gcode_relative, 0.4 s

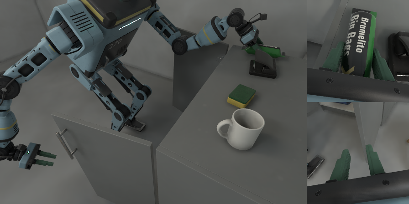R 93 -584 474, 69 50 -52, 60 -80 3, 30. L 770 274 833, 74 10 -67, 8 -99 -6, 50. Camera 804 -714 1275, -43 61 -66, 84 54 -4

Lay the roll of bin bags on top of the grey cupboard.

T2 G91 G1 X-0.4 Y0.2 Z-8.6 A0.0 B0.0 C0.0 S40.0
